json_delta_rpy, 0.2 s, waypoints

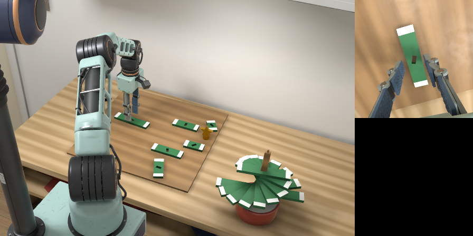R 631 224 56, 0 0 -100, -100 5 0, 43. Base. Camera -583 -447 1105, 73 29 -61, 39 -92 4

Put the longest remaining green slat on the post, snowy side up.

{"arm": {"position": {"x": -0.1, "y": -0.4, "z": -13.5}}, "base": {"forward": 0.1, "left": 0.0, "turn_left": 0.0}}
